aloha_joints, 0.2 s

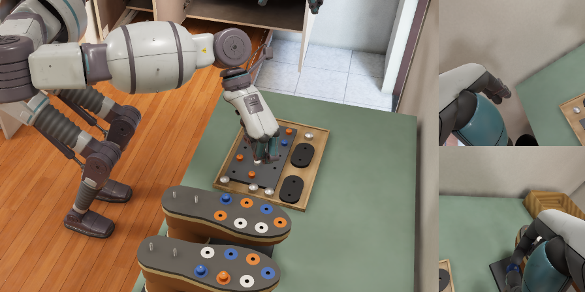R joints -10 119 50 102 72 -82 87, 781 -479 208, 0 1 -100, 65 -76 0, 3, tips 24 41 132, 27 73 135, 9 56 78. L joints 142 27 -75 101 71 -97 70, 760 -24 346, 0 0 -100, -100 0 0, 119, tips 22 14 152, 30 -130 154, 6 -130 154. Torso joints 271. Base. Camera 921 -1332 1052, -19 70 -69, 97 26 0
[2.471, 0.471, -1.315, 1.754, 1.247, -1.701, 1.219, 1.00, 0.022, 0.014, 0.152, 0.030, -0.130, 0.154, 0.006, -0.130, 0.154, -0.179, 2.068, 0.873, 1.785, 1.252, -1.426, 1.518, 0.03, 0.024, 0.041, 0.132, 0.027, 0.073, 0.135, 0.009, 0.056, 0.078, 0.271, 0.000, 0.000, 0.000]

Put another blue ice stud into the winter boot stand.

[2.472, 0.470, -1.315, 1.753, 1.248, -1.702, 1.218, 1.00, 0.022, 0.014, 0.152, 0.030, -0.130, 0.154, 0.006, -0.130, 0.154, -0.204, 2.043, 0.886, 1.678, 1.238, -1.384, 1.409, 0.00, 0.025, 0.048, 0.130, 0.028, 0.067, 0.132, 0.009, 0.056, 0.078, 0.271, 0.000, 0.000, 0.000]
